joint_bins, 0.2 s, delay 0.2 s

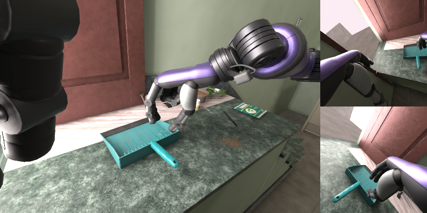R joints 61 60 -52 116 34 -78 67, 839 -470 108, 22 1 -98, 94 -29 20, 45, tips 26 46 218, 42 118 219, 11 118 220, -18 70 115, -37 68 104. L joints 111 9 -79 94 67 -98 81, 752 -78 344, 0 0 -100, -100 0 0, 168, tips 26 19 216, 37 -182 218, 7 -183 219, -22 -184 213, -49 -181 180. Torso joints 344. Camera 761 -37 397, 19 -86 -47, -97 -23 3

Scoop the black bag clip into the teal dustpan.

134 112 118 125 108 96 149 68 128 128 128 128 128 128 128 128 128 128 128 128 128 128 128 128 128 128 128 128 128 128 255 128 128 128 128 128 128 128 128 128 128 128 128 128 128 128 128
